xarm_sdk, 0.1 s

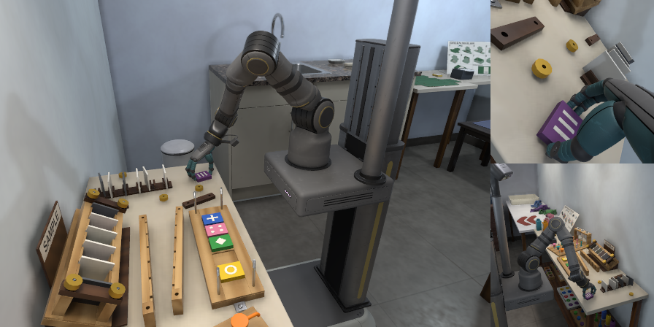R 386 -137 15, -1 -1 -100, 97 24 -1, 47, tips 13 9 105, 20 68 105, 5 68 105. Base. Camera 532 837 540, -27 -86 -44, -96 29 1
arm.set_servo_cartesian([386.2, -136.7, 14.6, -179.6, 0.5, 103.9])
arm.set_gripper_position(495)
arm.move_thumb(12.9, 8.5, 104.6)
arm.move_index(19.9, 67.9, 105.3)
arm.move_middle(5.0, 68.2, 105.0)
base.move(0.0, 0.0, 0.0)

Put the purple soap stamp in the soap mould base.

arm.set_servo_cartesian([386.0, -136.4, 24.4, -179.6, 0.5, 103.9])
arm.set_gripper_position(340)
arm.move_thumb(13.9, 26.1, 102.5)
arm.move_index(19.2, 58.5, 104.4)
arm.move_middle(4.7, 59.8, 103.3)
